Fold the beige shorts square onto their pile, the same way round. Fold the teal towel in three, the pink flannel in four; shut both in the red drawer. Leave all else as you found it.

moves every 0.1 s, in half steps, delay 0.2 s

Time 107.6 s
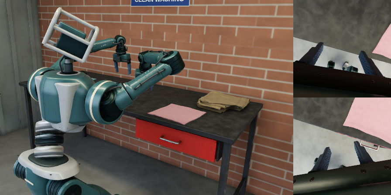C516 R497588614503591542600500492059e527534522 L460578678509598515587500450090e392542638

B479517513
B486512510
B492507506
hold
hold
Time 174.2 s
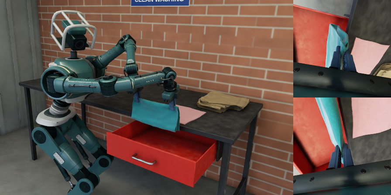C516 R539608585520594528554465577007e456569550 L491609616519594528553466577008e470528670

R507546511504498496500 L507544511502500498500
R507544513 L509544513502500498500
R509542513502500498500 L509544513504500496500
R509542513502500498500 L509542513
R509540511502500496500 L507538513502500498500
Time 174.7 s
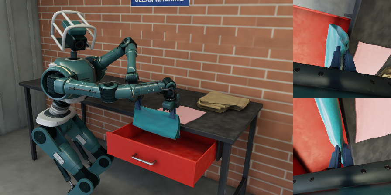C516 R540621587521593531553463576007e457577550 L493622619521593530553463576008e473532668

R509534513502500496500 L507534511502500498500
R507530511502500498500e503508510 L507530511
R507526509 L507526509502498498500
R505520507502500498500 L505522507e512518501
R503514506 L504516504e513520507
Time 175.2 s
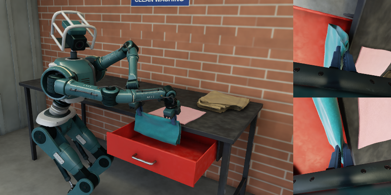C516 R543631591523592533552460575007e458582554 L495632623523592533553460575008e475537666

R502508502 L504508504e511516509
R500504502 Le506508505
L500500500500500498500
hold
hold
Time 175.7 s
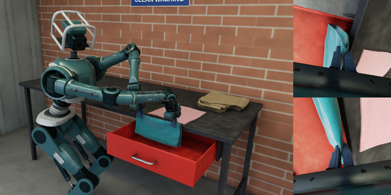C516 R544635592523591533552459575007e458583555 L496636624523592533552460575008e478541667

hold
hold
hold
hold
R502508500 L500508502
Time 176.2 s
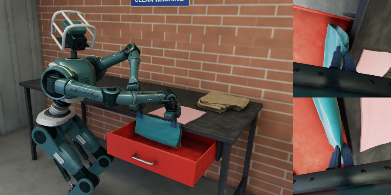C516 R544635592523591533552459575007e458583555 L496636624523591533552460575008e478541667

R502518502 L500518502
R500524502 L500524502
R500524500 L500524498e512526501
R497526494 L497524494500500500500e516534504
R493526489498500502500 L493524489498500502500e510528497
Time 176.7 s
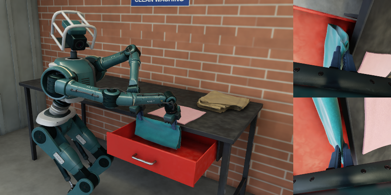C516 R544639592523591534552459575007e458585556 L496640624523591533552459575008e478543666

R488518481 L488520483e503520488
R483514476498500502500 L485514476498500502500e498512482
R481514472496500502500 L481512474498500502500e496510479
R481512472496500502500 L481512472498500502500
R481512472498500504500 L481512472496498502500
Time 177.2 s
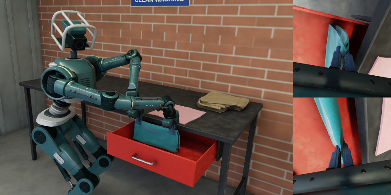C516 R541644587522592532553462576007e456588552 L493645619522592531553462576008e480549664

R479514472496498504500 L479514472496498504500
R479514472496498504500 L481514472496500504500
R481516472496500504500 L481516472494500503500
R483518474494500503500 L481520472494500503500e503524492
R481522474493500505500 L483522474494500503500e508538497
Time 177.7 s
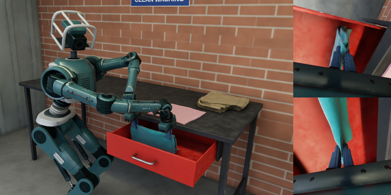C516 R535648579519594528554466577007e453589545 L487649612519594528554466577008e479553659

R483524476493500505500 L485524476494500503500e506534497
R485524476493500505500 L485524476491500505500
R486524478491500505500 L484524478491500505500
R486526478491500505500 L486524480493500505500
R488524483493500505500 L488524483494500503500
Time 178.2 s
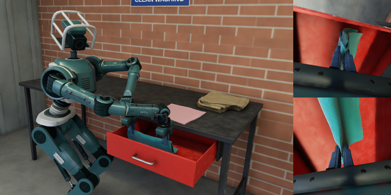C516 R531654573515596522555473579007e451591541 L482655605515596522555473579008e480561657

R488524483494500503500 L490524483494500503500
R489524487494498503500 L491524487494500503500
R491522487496500504500 L491524489494500503500e504528500
R493520491496500504500 L491520489494500503500e507532509
R493518491496500504500 L493518491496500504500e504528502
